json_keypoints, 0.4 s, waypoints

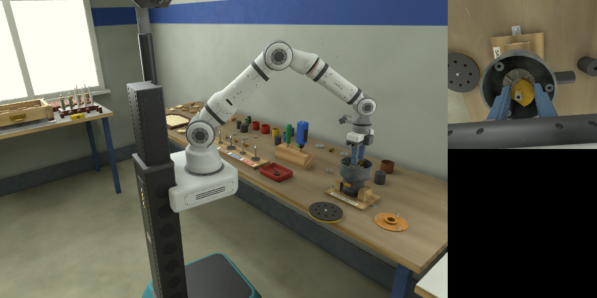R 572 -334 925, 1 -1 -100, 99 14 1, 35. Base. Camera -443 -1104 1484, 44 81 -39, 87 -49 -4
{"arm": {"points": [570.8, -333.0, 1044.6, 544.4, -337.7, 924.4, 599.1, -330.1, 924.8]}, "base": [0.0, 0.0, 0.000]}

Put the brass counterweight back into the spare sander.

{"arm": {"points": [571.2, -333.1, 1032.8, 562.2, -335.4, 912.8, 582.1, -332.7, 912.9]}, "base": [0.0, 0.0, -0.001]}
